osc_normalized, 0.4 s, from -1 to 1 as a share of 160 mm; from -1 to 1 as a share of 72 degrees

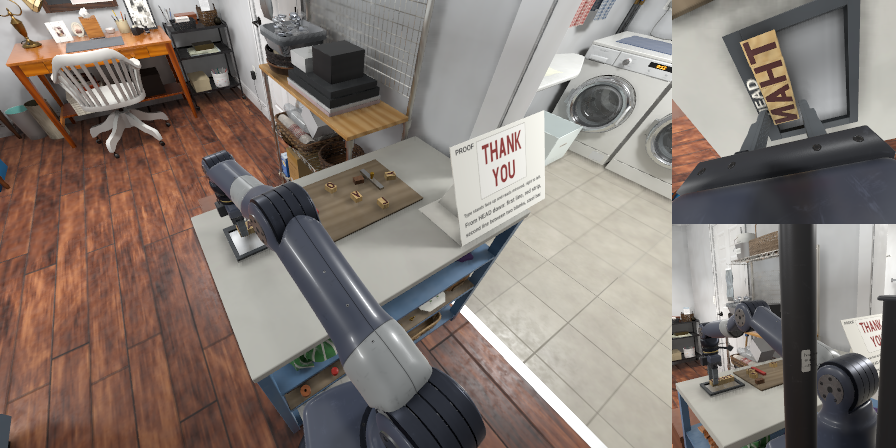R 662 300 34, 1 0 -100, -94 -34 -1, 44. Base. Head -12 47. Camera 20 138 687, 67 -14 -73, -21 -98 0

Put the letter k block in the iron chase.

[0.001, -0.045, 0.200, 0.000, 0.000, 0.000, 0.20, 0.000, 0.000, 0.000, 0.000, 0.000]
